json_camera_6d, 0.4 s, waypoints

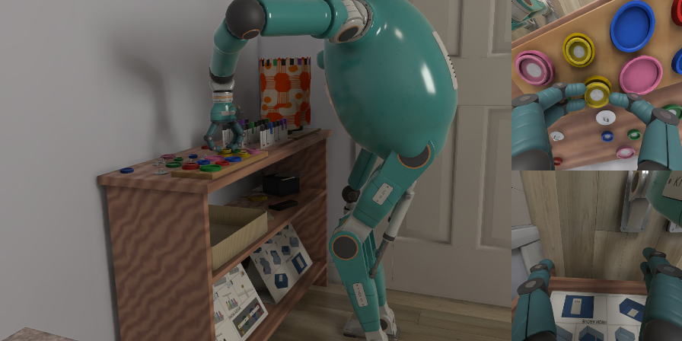R 378 321 1978, 3 98 20, -30 20 -93, 126, tips 0 -75 146, 12 74 147, -12 74 147. L -92 -58 1494, 3 98 20, -75 16 -64, 30, tips 0 25 129, 12 -22 131, -12 -22 131. Base. Camera 995, -3 -98 -20
{"right": {"position": [0.378, 0.321, 1.978], "rotation": [0.953, 0.027, -0.303, -0.302, 0.197, -0.933], "gripper": 0.126, "thumb": [0.000, -0.075, 0.146], "index": [0.012, 0.074, 0.147], "middle": [-0.012, 0.074, 0.147]}, "left": {"position": [-0.092, -0.058, 1.494], "rotation": [0.662, 0.132, -0.738, -0.749, 0.157, -0.644], "gripper": 0.030, "thumb": [0.000, 0.025, 0.129], "index": [0.012, -0.022, 0.131], "middle": [-0.012, -0.022, 0.131]}, "base": [0.000, 0.000, 0.000]}

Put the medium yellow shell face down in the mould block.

{"right": {"position": [0.378, 0.321, 1.978], "rotation": [0.953, 0.027, -0.303, -0.302, 0.197, -0.933], "gripper": 0.126, "thumb": [0.000, -0.075, 0.146], "index": [0.012, 0.074, 0.147], "middle": [-0.012, 0.074, 0.147]}, "left": {"position": [-0.092, -0.052, 1.495], "rotation": [0.663, 0.133, -0.737, -0.748, 0.156, -0.645], "gripper": 0.015, "thumb": [0.000, 0.020, 0.128], "index": [0.012, -0.018, 0.129], "middle": [-0.012, -0.018, 0.129]}, "base": [0.000, 0.000, 0.000]}
